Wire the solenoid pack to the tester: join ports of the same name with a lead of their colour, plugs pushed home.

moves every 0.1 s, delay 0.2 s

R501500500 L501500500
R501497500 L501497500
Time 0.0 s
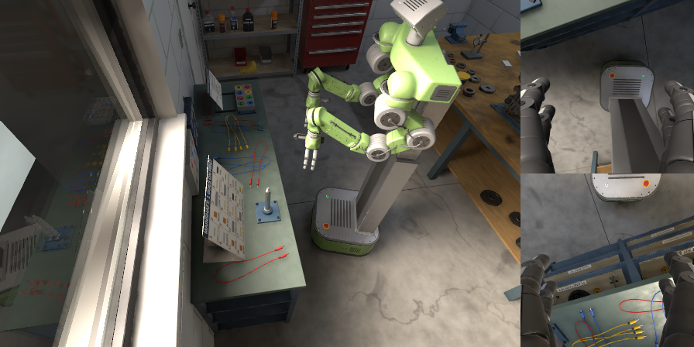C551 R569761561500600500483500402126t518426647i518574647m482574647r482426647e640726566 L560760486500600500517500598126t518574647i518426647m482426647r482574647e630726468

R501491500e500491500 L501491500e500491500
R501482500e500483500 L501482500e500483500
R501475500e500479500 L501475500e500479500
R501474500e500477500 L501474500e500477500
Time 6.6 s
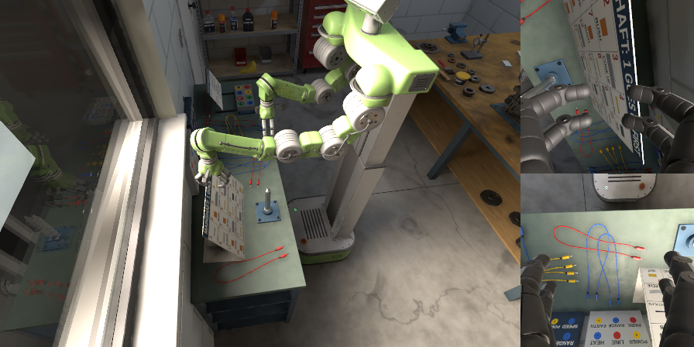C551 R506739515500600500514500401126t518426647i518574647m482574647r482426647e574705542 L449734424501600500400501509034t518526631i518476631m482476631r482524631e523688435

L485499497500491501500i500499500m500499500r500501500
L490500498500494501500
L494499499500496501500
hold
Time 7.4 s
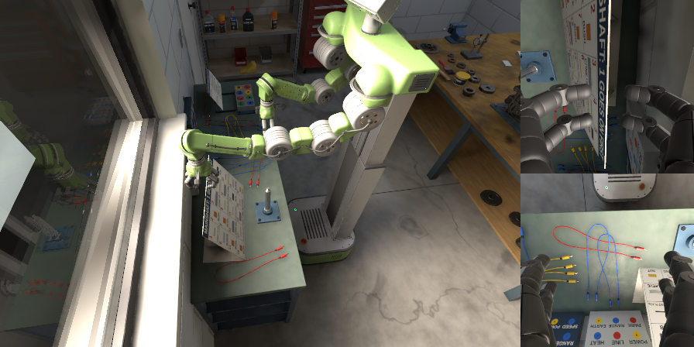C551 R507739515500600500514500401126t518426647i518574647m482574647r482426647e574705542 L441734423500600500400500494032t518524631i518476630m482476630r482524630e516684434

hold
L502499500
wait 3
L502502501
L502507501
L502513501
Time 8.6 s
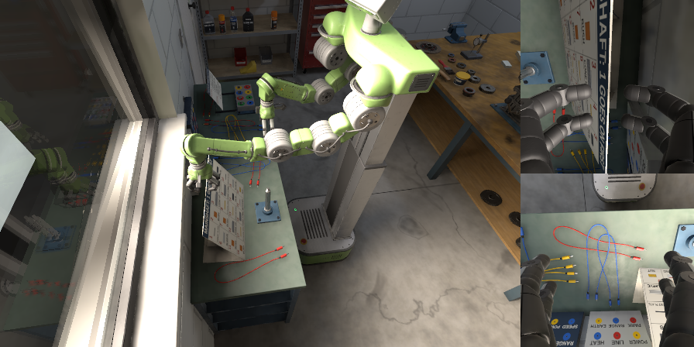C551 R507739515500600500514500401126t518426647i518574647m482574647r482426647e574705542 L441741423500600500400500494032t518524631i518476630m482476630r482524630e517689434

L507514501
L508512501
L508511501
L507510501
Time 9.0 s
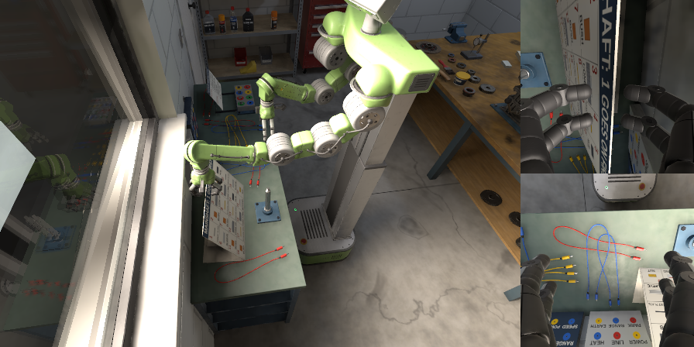C551 R507739515500600500514500401126t518426647i518574647m482574647r482426647e574705542 L444748423500600500400500494032t518524631i518476630m482476630r482524630e520694434

L506508500
L504506500
L503503500
hold
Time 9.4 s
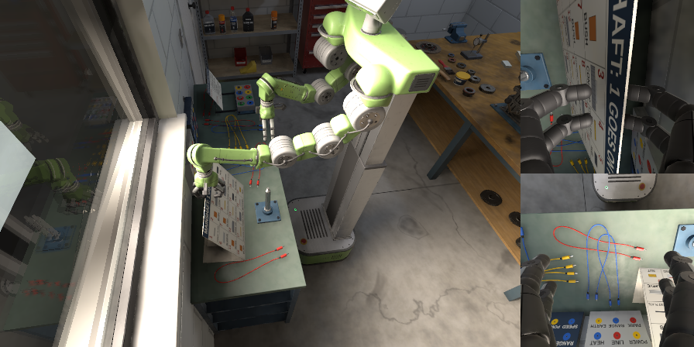C551 R507739515500600500514500401126t518426647i518574647m482574647r482426647e574705542 L445752423500600500400500494032t518524631i518476630m482476630r482524630e522697434

L502500500
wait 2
Lt500497499i500503500m500503500r500497500
Lt500495499i500505500m500505500r500495500
Lt500495500
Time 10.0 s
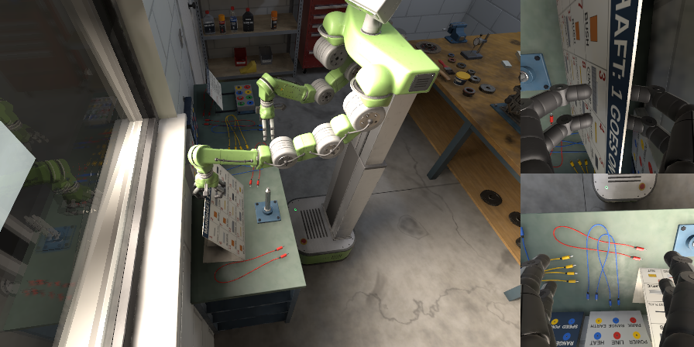C551 R507739515500600500514500401126t518426647i518574647m482574647r482426647e574705542 L445752423500600500400500494031t518523631i518477630m482477630r482523630e522697434

Li500505500m500505500r500495500
Lt500503500i500505500m500505500r500495500
Li500505500m500505500r500495500
Li500505500m500505500r500501500
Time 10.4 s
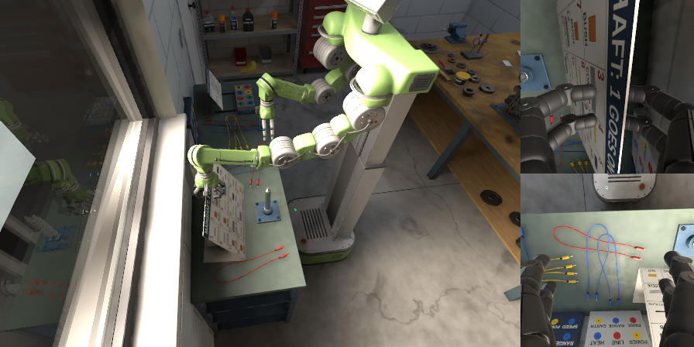C551 R507739515500600500514500401126t518426647i518574647m482574647r482426647e574705542 L445752423500600500400500494021t518521631i518484630m482484630r482517631e522697434

Li500505500m500505500
Li500505500m500505500
Li500505500m500505500
Li500505500m500505500
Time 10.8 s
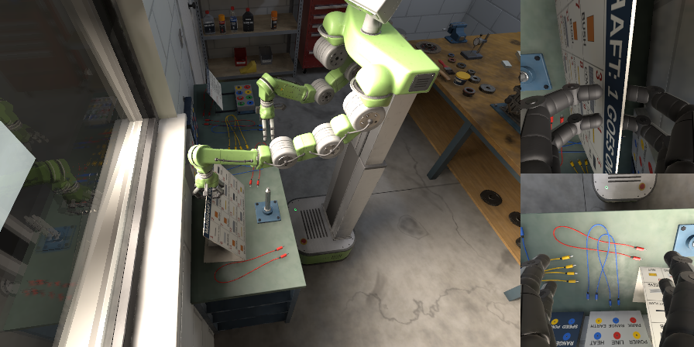C551 R507739515500600500514500401126t518426647i518574647m482574647r482426647e574705542 L445752423500600500400500494018t518523631i518489631m482489631r482518631e522697434

Li500505500m500505500
Lt500494499i500503498m500503498r500496498
Lt500488496i500510493m500510493r500487494
Lt500493500i500502500m500502500r500495500
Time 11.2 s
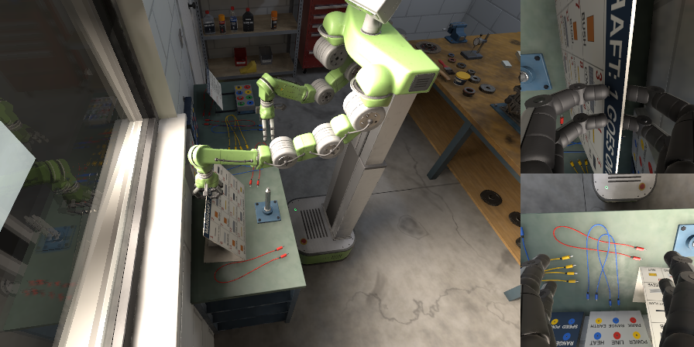C551 R507739515500600500514500401126t518426647i518574647m482574647r482426647e574705542 L445752423500600500400500494011t518521630i518494630m482494630r482518630e522697434

Lt500499501i500498502m500499502r500500501
Lt500495498i500507497m500507497r500492496
L502500501t500489493i500515489m500515489r500483489
Lt500486491i500519485m500519485r500479486
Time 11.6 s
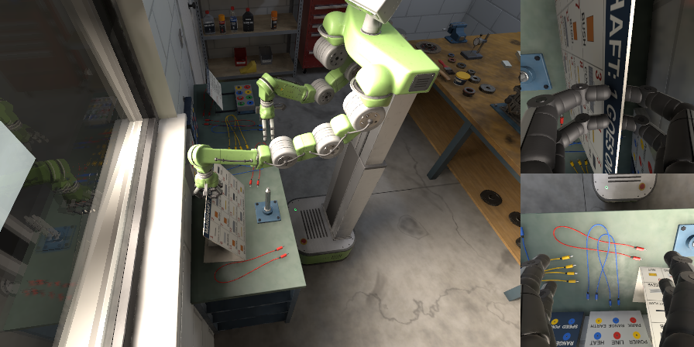C551 R507739515500600500514500401126t518426647i518574647m482574647r482426647e574705542 L445752423500600500400500494004t518516630i518496629m482496629r482515631e522697434

Li500518486m500518486
Li500518487m500518487
hold
hold
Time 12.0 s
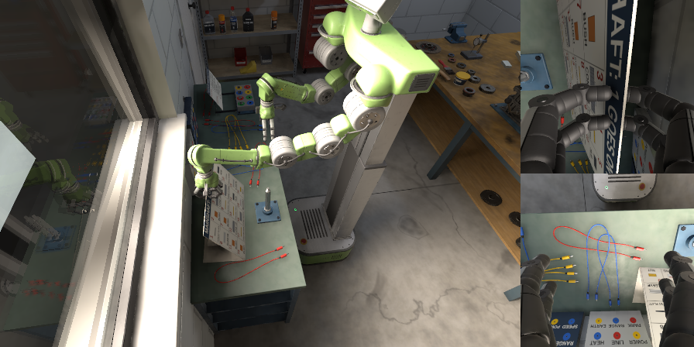C551 R507739515500600500514500401126t518426647i518574647m482574647r482426647e574705542 L445752423500600500400500494002t518515630i518497628m482497628r482515630e521697434

L505498500m500517488
L508496500
L515494501
L520491501
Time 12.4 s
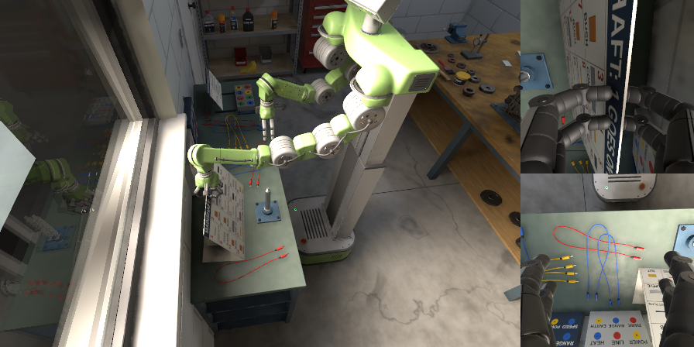C551 R507739515500600500514500401126t518426647i518574647m482574647r482426647e574705542 L447751423500600500400500494002t518515629i518497628m482497628r482515629e523698435

L526489501
L530488501
L532489501
L533490501
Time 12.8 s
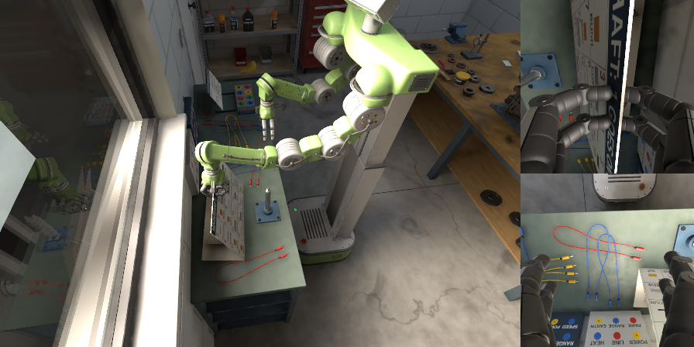C551 R507739515500600500514500401126t518426647i518574647m482574647r482426647e574705542 L456747424500600500400500494001t518514629i518497628m482497628r482513629e531702435

L532490501t500489494m500518487r500482489
L531489501
L527484501
L523478501
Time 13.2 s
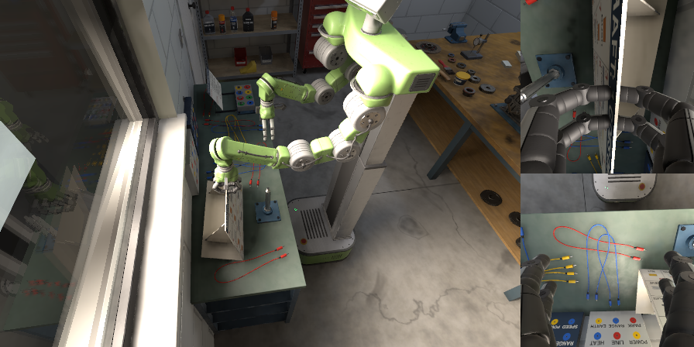C551 R507739515500600500514500401126t518426647i518574647m482574647r482426647e574705542 L469743424500600500400500494000t518512628i518497629m482497629r482512628e541704437

L516474501t500491495i500518485m500518485r500484490
L510476501
L504480501
L501486501
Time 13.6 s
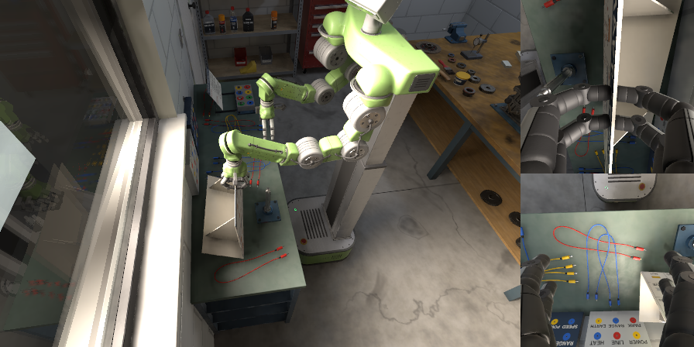C551 R507739515500600500514500401126t518426647i518574647m482574647r482426647e574705542 L475735424499600500400499494000t518512628i518497629m482497629r482512628e547699437

L500492500
Le505486500
hold
hold
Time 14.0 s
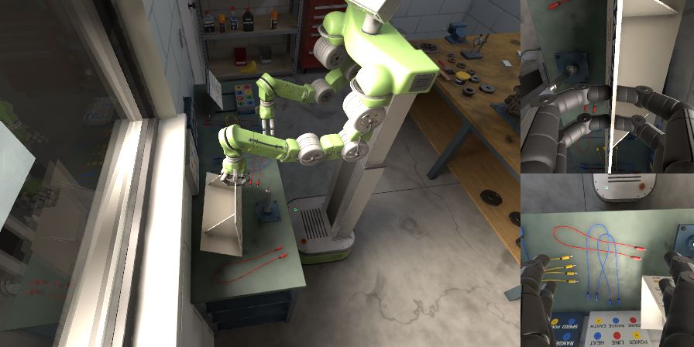C551 R506739515500600500514500401126t518426647i518574647m482574647r482426647e573705542 L475732424500600500400500494000t518512628i518497629m482497629r482512628e546696437

L505499496
L508499489500498501500i500518484m500518484r500484491
L513499479500496501500
L517499469500494501500
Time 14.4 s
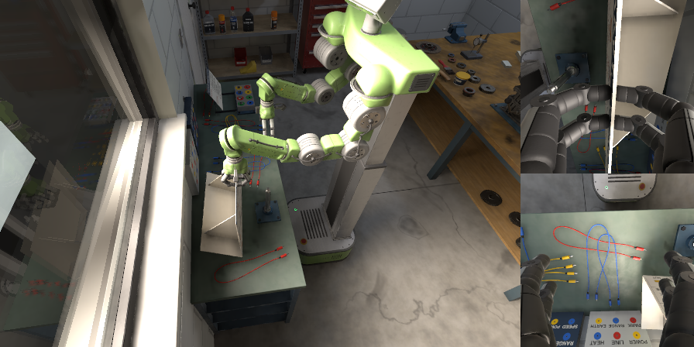C551 R507739515500600500514500401126t518426647i518574647m482574647r482426647e574705542 L477732423500600500400500493000t518512628i518497629m482497629r482512628e548696436

L522501460500492500500
L524501455499490500500
L524501452499487500500
L523500452499484500500
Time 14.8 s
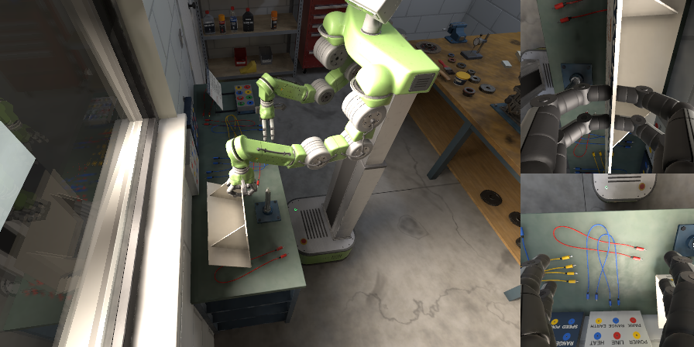C551 R507739515500600500514500401126t518426647i518574647m482574647r482426647e574705542 L484732407499600500402499482000t518512628i518497629m482497629r482512628e553697432

L523500452500482500500
L523500452500480500500t500491496i500519483m500519483r500484492
L523500452499480500500
L525501455499480500500
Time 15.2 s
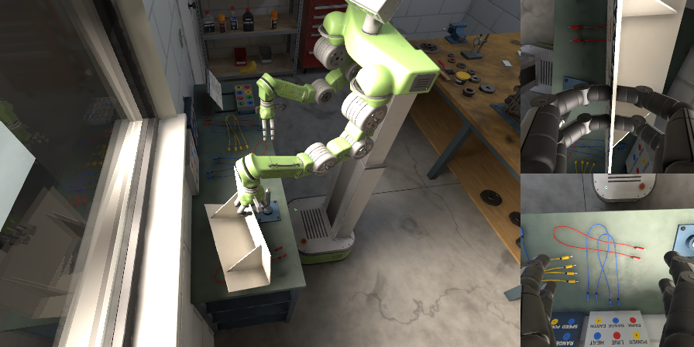C551 R507739515500600500514500401126t518426647i518574647m482574647r482426647e573705542 L493733387499600500409500458000t518512628i518497629m482497629r482512628e556698424

L530500461499481500500
L537500468499482500500
L544500475499484500500
L548499481499486500500
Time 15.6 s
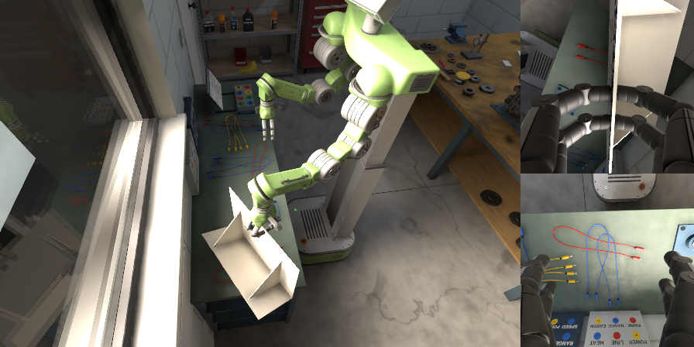C551 R506739515500600500514500401126t518426647i518574647m482574647r482426647e574705542 L505734370500600500424500435000t518512629i518498629m482498629r482513630e559699418

L546499486499488500500
L539499489500489500500
L528500493500492500500
L518500496500495500500
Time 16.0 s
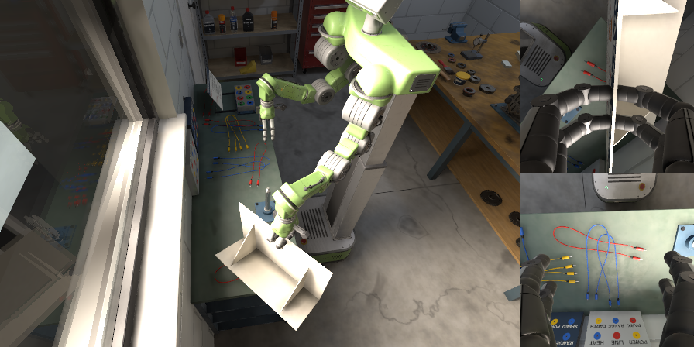C551 R507739515500600500514500401126t518426647i518574647m482574647r482426647e573705542 L524734363499600500437499422000t518512629i518498629m482498629r482513630e569700419

L509499498
hold
L501498501499500500500
hold
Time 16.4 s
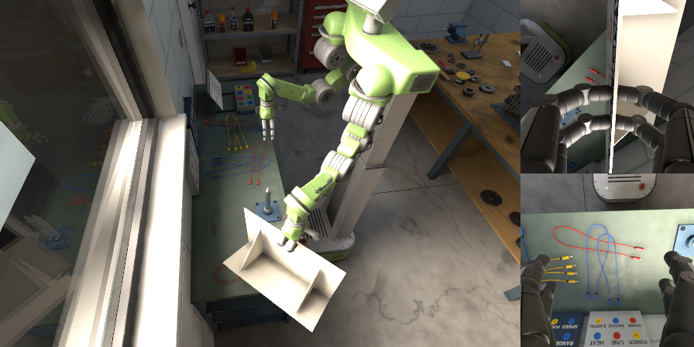C551 R506739515500600500514500401126t518426647i518574647m482574647r482426647e573705542 L528735361499600500441500419000t518512629i518498629m482498629r482513630e571700419

hold
Le501489502
L501498502
Le500493501 B500499503
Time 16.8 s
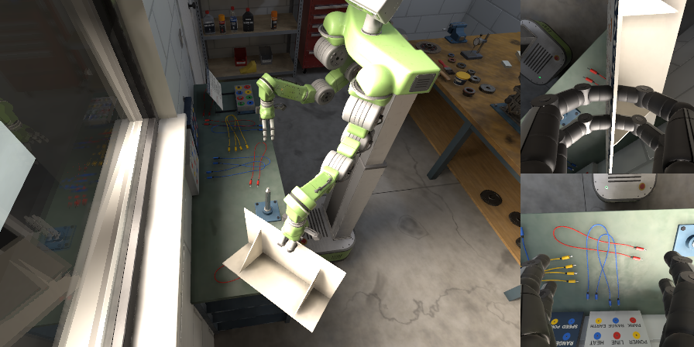C551 R507739515500600500514500401126t518426647i518574647m482574647r482426647e573705542 L528735361500600499441499419000t518512629i518498629m482498629r482513630e571700420

Le502492503 B499496511
B497492523
B495487536
B493483548
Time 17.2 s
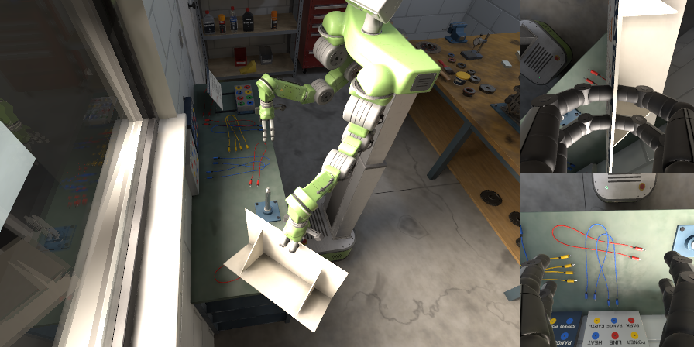C551 R506739513500600500518500402126t518426647i518574647m482574647r482426647e572704542 L534735360500600500444500417000t518513630i518498629m482498629r482513630e574698421

B492479558
B491476566
B491473573
L500498501 B490471578
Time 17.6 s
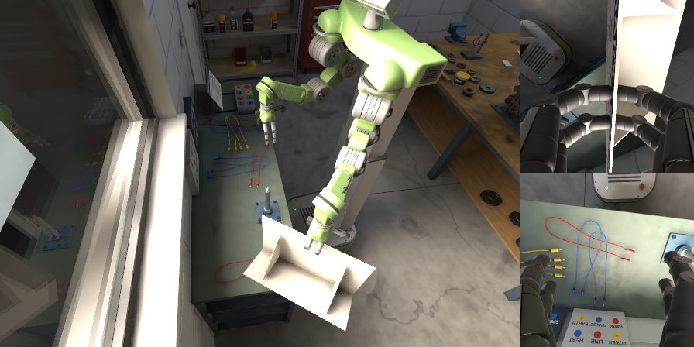C551 R507739507500600500532500405126t518426647i518574647m482574647r482426647e567705546 L557735360500600499457499410000t518513630i518498629m482498629r482513630e588698426

B490470581
B490470582
B491471581
B491472578
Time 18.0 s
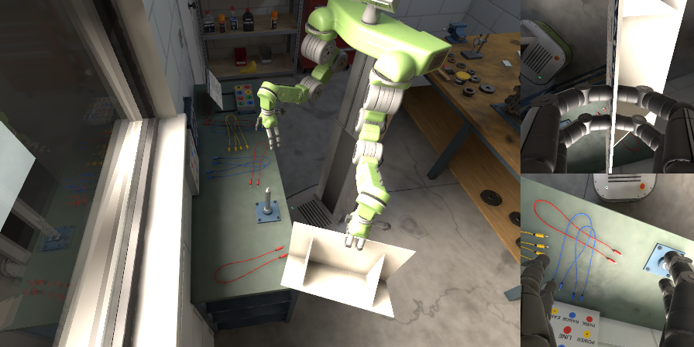C551 R508739498500600500553500415126t518426647i518574647m482574647r482426647e559705549 L590735366500600499478499402000t518513630i518498629m482498629r482513630e606698437

B491474573
B491476565
B493480556
B494484546
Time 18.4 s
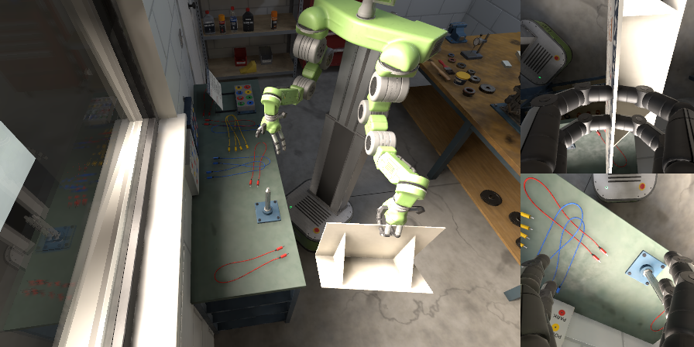C551 R512739489500600500569500428126t518426647i518574647m482574647r482426647e550705550 L620735378500600499499499400000t518513630i518498629m482498629r482513630e620698451

B496488535
B497492522
hold
hold
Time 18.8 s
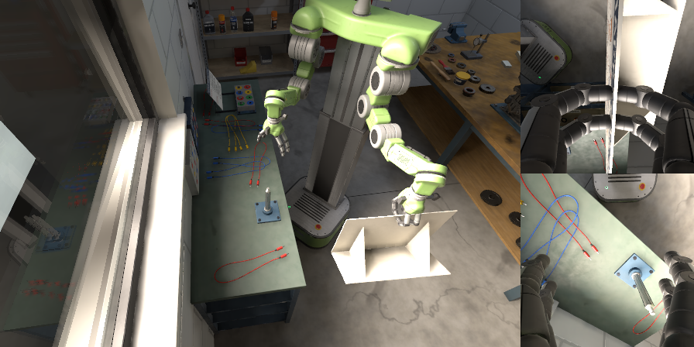C551 R514739486500600500577500436126t518426647i518574647m482574647r482426647e546705550 L633735386500600499510499401000t518513630i518498629m482498629r482513630e626698459

hold
hold
hold
hold
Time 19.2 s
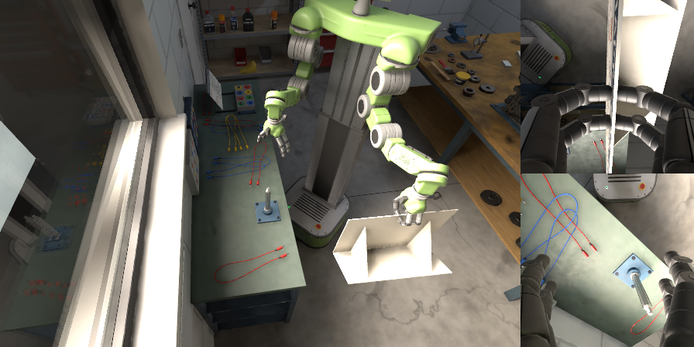C551 R514739485500600500577500436126t518426647i518574647m482574647r482426647e546705550 L634735386500600499510499401000t518513630i518498629m482498629r482513630e626698459

hold
hold
hold
hold
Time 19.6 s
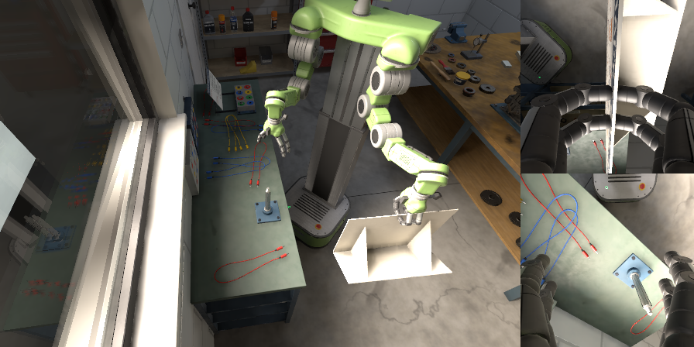C551 R514739485500600500577500436126t518426647i518574647m482574647r482426647e546705550 L633735386500600499510499401000t518513630i518498629m482498629r482513630e626698459

R500502501 L500501501
R500508502e500509500 L500507502e500508500
R500517502e500517500 L500515502e500516500
R500524502e500524500 L500522502e500523500
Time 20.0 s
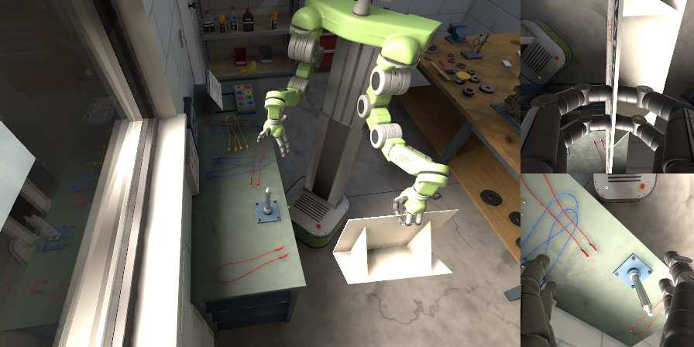C551 R514742485500600500577500436126t518426647i518574647m482574647r482426647e546706550 L634737386500600499510499401000t518513630i518498629m482498629r482513630e626700459

R500526501e500526500 L500524501e500526500
R500524501e500525500 L500523501e500525500
R500523501e500523500 L500521501e500523500
R500519502e500520500 L500517502e500520500
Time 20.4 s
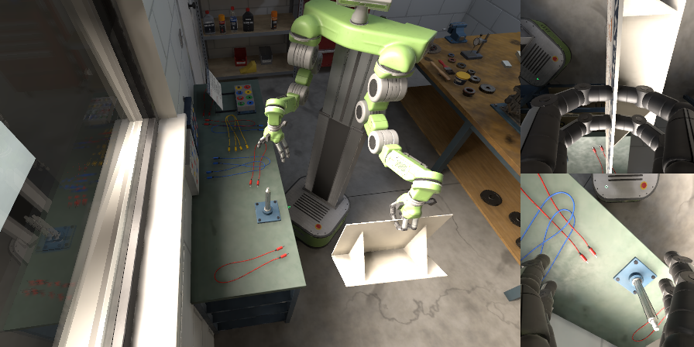C551 R514751485500600500577500436126t518426647i518574647m482574647r482426647e546716550 L634747386500600499510499401000t518513630i518498629m482498629r482513630e626710459

R500512502e500514499 L500510502e500514499
L500502502
hold
hold
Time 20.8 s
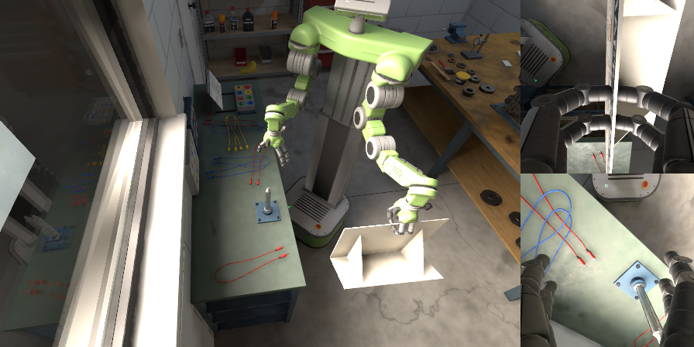C551 R514757485500600500577500436126t518426647i518574647m482574647r482426647e546722550 L634752386500600499510499401000t518513630i518498629m482498629r482513630e626716459

Lt500490494m500517485r500483490
hold
hold
hold
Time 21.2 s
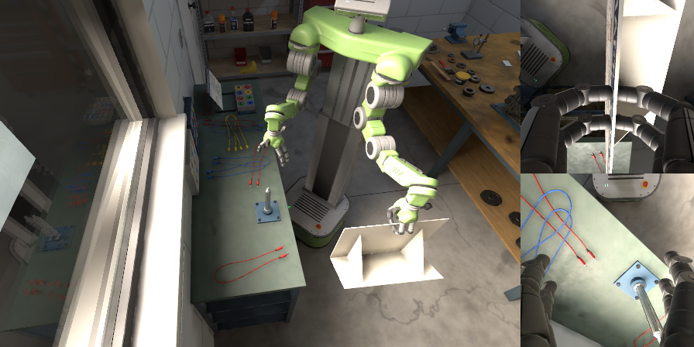C551 R514757485500600500577500436126t518426647i518574647m482574647r482426647e546722550 L634752386500600499510499401000t518513630i518498629m482498629r482513630e626716459

hold
hold
hold
hold
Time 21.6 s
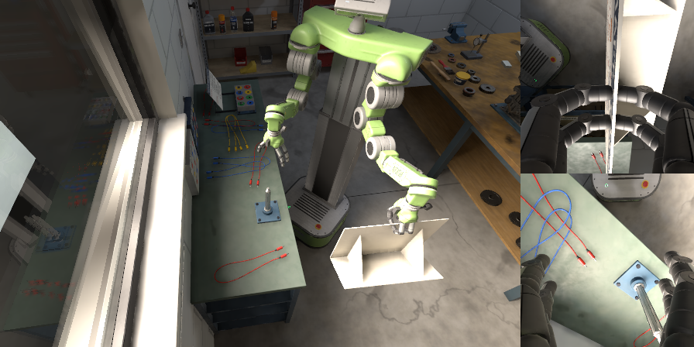C551 R514757485500600500577500436126t518426647i518574647m482574647r482426647e546722550 L634752386500600499510499401000t518513630i518498629m482498629r482513630e626716459

hold
hold
hold
R495501504500501500500t500505500i500495500m500495500r500505500
